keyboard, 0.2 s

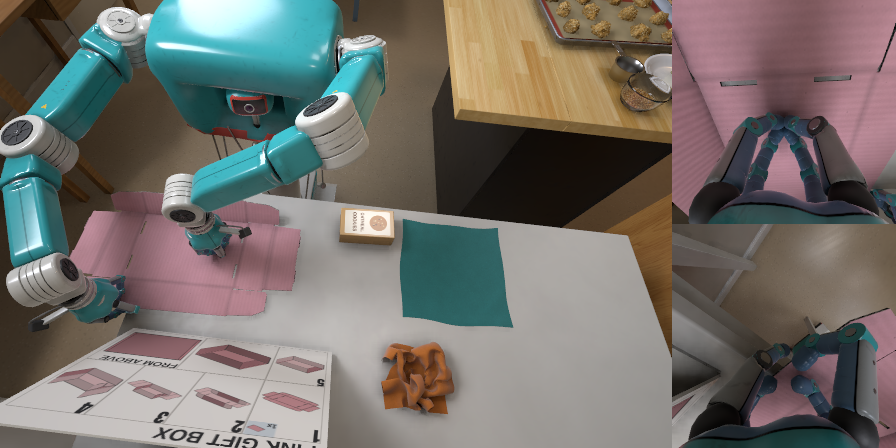R -442 738 163, 0 100 0, 13 0 99, 6, tips 0 0 123, 19 0 91, 0 20 91, -19 0 91. L -244 713 304, 0 100 -1, 61 -1 -79, 3, tips 0 8 123, 8 0 123, 0 -8 123, -8 0 123. Base. Camera 1488, 4 88 47, 100 -5 0

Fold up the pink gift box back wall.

R> d1 w7 L> z2
